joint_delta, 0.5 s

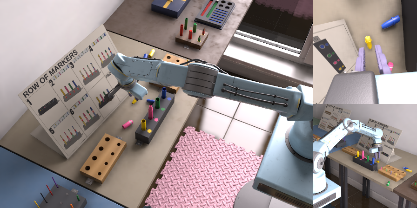R joints -23 74 -39 55 8 75 75, 729 54 45, -4 -20 -98, -98 21 0, 22. Torso joints 519. Base. Camera 219 863 1207, 27 -55 -79, -89 -45 0

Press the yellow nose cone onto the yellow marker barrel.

R500514504495501485496500 B500500500
